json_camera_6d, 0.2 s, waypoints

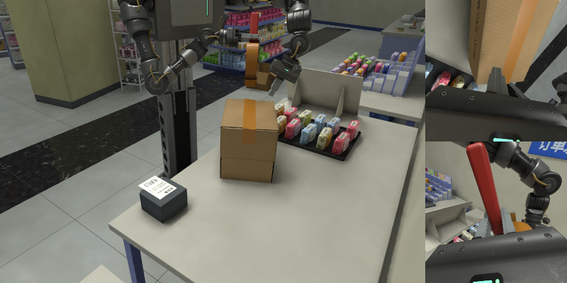R 185 -446 1276, 99 7 -11, -11 3 -99, 22. L 237 -196 1190, -43 80 42, -90 -42 -11, 0. Base. Camera 1494, 0 -87 -49
{"right": {"position": [0.185, -0.446, 1.276], "rotation": [0.062, -0.997, -0.034, -0.115, 0.027, -0.993], "gripper": 0.022}, "left": {"position": [0.237, -0.196, 1.190], "rotation": [-0.091, 0.428, -0.899, -0.900, -0.422, -0.110], "gripper": 0.000}, "base": [0.000, 0.000, 0.000]}

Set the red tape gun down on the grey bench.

{"right": {"position": [0.185, -0.447, 1.276], "rotation": [0.062, -0.998, -0.027, -0.115, 0.019, -0.993], "gripper": 0.000}, "left": {"position": [0.237, -0.197, 1.191], "rotation": [-0.091, 0.428, -0.899, -0.900, -0.422, -0.110], "gripper": 0.000}, "base": [0.002, 0.000, 0.003]}
